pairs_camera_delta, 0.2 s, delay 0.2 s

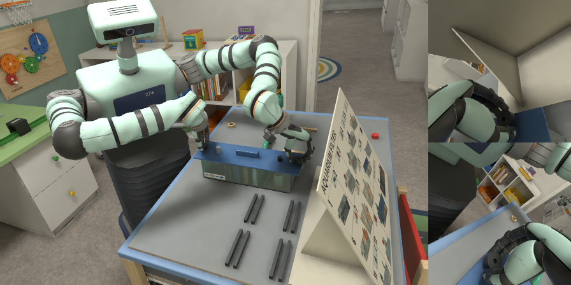R -35 9 958, 11 84 53, 22 -54 81, 22, tips 13 22 105, 20 56 106, 6 57 105. L 234 45 841, 12 84 52, -99 16 -4, 22, tips 13 -22 105, 20 -56 105, 6 -56 106. Base. Camera 1364, -11 -84 -52

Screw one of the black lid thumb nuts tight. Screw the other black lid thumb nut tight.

R: position x=+0 y=+0 z=+0 rotation rx=+0.1 ry=+0.4 rz=+0.3 grip=-17 thumb thumb_x=+1 thumb_y=+17 thumb_z=-5 index index_x=-2 index_y=-9 index_z=-2 middle middle_x=+0 middle_y=-7 middle_z=-2 | L: position x=-1 y=+1 z=+0 rotation rx=+0.1 ry=+0.2 rz=+0.2 grip=-17 thumb thumb_x=+1 thumb_y=-17 thumb_z=-5 index index_x=-1 index_y=+8 index_z=-3 middle middle_x=-1 middle_y=+9 middle_z=-4 | base forward=+0 left=+0 turn_left=+0.0
